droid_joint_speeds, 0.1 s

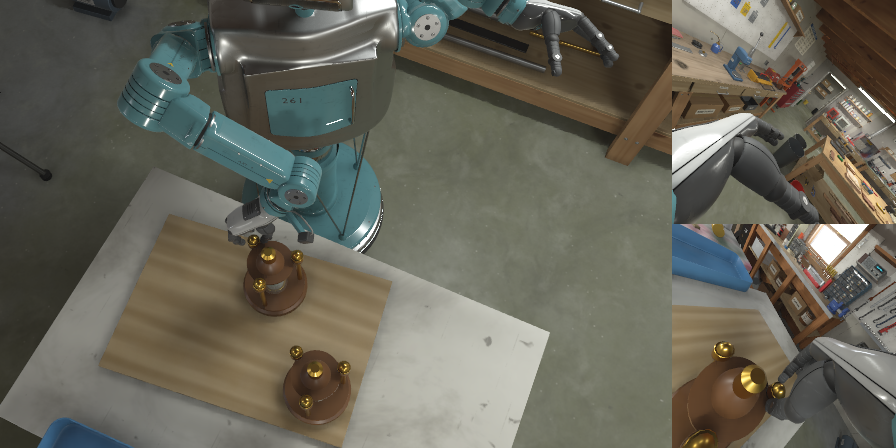R joints 141 11 -129 100 117 -96 159, 461 -167 168, -1 0 -100, -5 -100 0, 17, tips 15 24 124, 15 67 126, 7 45 63. L joints 38 132 20 134 -102 94 3, 382 423 499, 96 22 -15, 25 -94 23, 96, tips 15 12 123, 21 -106 124, 4 -106 125. Torso joints 251. Camera 1025 -99 1437, -41 7 -91, 16 99 0

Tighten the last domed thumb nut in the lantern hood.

[0.18, 0.51, 0.18, 0.94, -1.06, 0.52, -1.15, 0.81, 0.000, 0.000, 0.000, 0.000, 0.000, 0.000, 0.000, 0.000, 0.000, 0.01, 0.00, 0.00, 0.01, 0.00, 0.00, 0.00, 0.00, 0.000, 0.000, 0.000, 0.000, 0.000, 0.000, 0.000, 0.000, 0.000, 0.001]
